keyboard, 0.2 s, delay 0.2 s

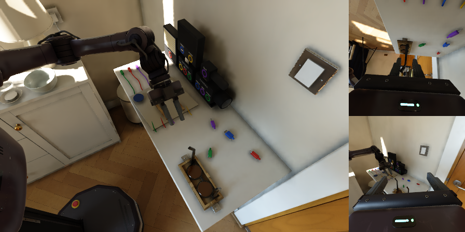R 39 322 -36, 30 11 95, 95 -13 -29, 110. L -5 531 355, 36 64 -68, 88 1 48, 30. Base. Camera 662, -2 82 57, 100 2 0

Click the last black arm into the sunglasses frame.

L> z40
